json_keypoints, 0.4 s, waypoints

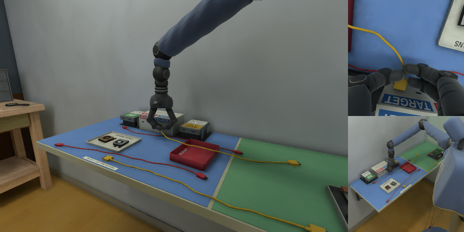R 720 -431 49, 5 0 -100, 32 95 2, 2, tips 0 -16 159, 15 4 159, -15 13 160. Base. Camera -88 -477 332, 97 -2 -26, -1 -100 2
{"arm": {"points": [713.6, -430.6, 168.4, 716.1, -441.2, 48.3, 723.2, -420.1, 48.7], "thumb": [0.0, -16.1, 158.7], "index": [15.2, 3.8, 159.4], "middle": [-15.2, 13.4, 160.5]}, "base": [0.0, 0.0, 0.000]}

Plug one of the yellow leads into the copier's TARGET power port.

{"arm": {"points": [720.4, -434.7, 168.0, 723.5, -444.2, 48.0, 729.8, -425.2, 48.3], "thumb": [0.0, -12.6, 156.7], "index": [15.2, 2.8, 158.7], "middle": [-15.2, 9.6, 159.1]}, "base": [0.1, 0.0, 0.000]}
